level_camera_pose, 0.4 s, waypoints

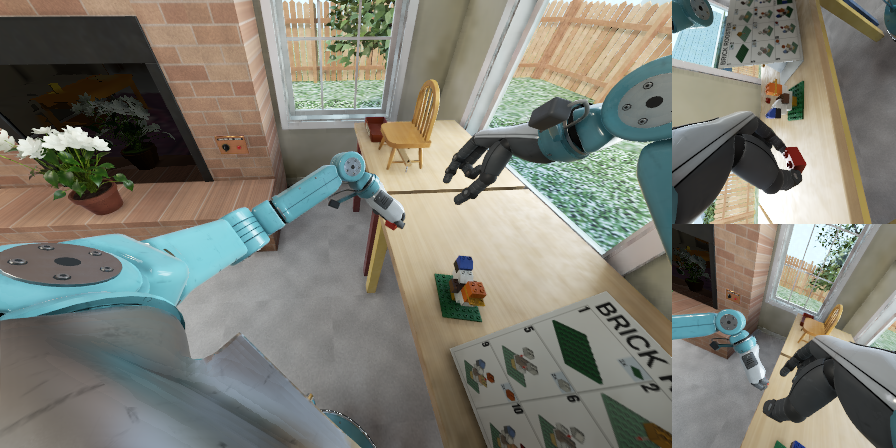R 210 239 322, -37 93 1, 2 0 100, 27, tips 15 18 125, 16 75 126, 6 43 74. L 163 457 450, 36 85 38, -72 0 69, 15, tips 15 -26 125, 15 -67 125, 7 -45 63. Base. Head 36 46. Camera 585, 0 72 69, 100 0 0
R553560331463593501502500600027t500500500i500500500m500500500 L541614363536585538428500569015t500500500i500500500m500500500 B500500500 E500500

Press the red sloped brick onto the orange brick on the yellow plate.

R553560331463593501502500600026m500500499 L564612334519585549407500537000t502481495i503518495
